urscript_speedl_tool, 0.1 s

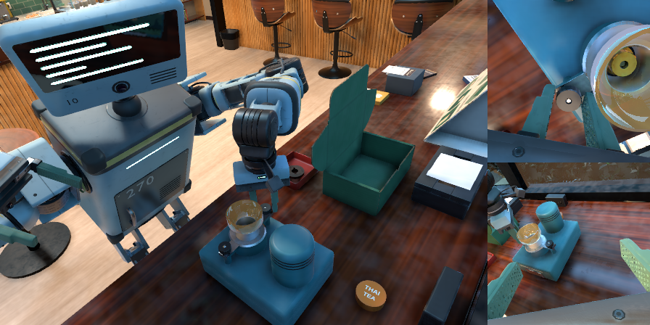R -347 328 365, 89 42 -15, -19 7 -98, 110. L -13 516 515, 0 100 -1, -100 0 -6, 31. Base. Camera 650, -7 60 80, 99 12 0

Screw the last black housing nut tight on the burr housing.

speedl(in_tool([0.000, 0.000, 0.000, 0.00, 0.00, 0.00]), a=5) # right
rq_move(0) # right
speedl(in_tool([0.002, 0.002, -0.007, -0.01, -0.03, -0.03]), a=5) # left
rq_move(182) # left
set_base([0.000, 0.000, 0.00])
